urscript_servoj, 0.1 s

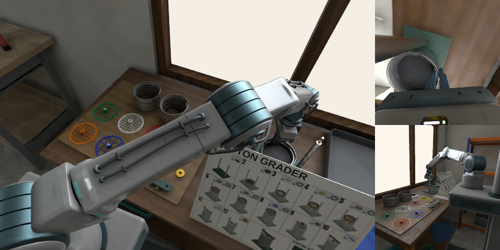R joints 46 72 20 52 -22 59 -130, 605 -415 90, 0 1 -100, 98 21 0, 8. Torso joints 588. Base. Camera 59 -264 753, 59 21 -78, 35 -94 2
servoj([0.7998, 1.2523, 0.3524, 0.9130, -0.3872, 1.0331, -2.2631])
rq_move(237)
set_torso([0.588])
set_base([0.000, 0.000, 0.0000])

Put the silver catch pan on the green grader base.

servoj([0.7949, 1.2933, 0.3450, 0.8991, -0.3936, 1.0036, -2.2619])
rq_move(255)
set_base([0.000, 0.000, 0.0002])
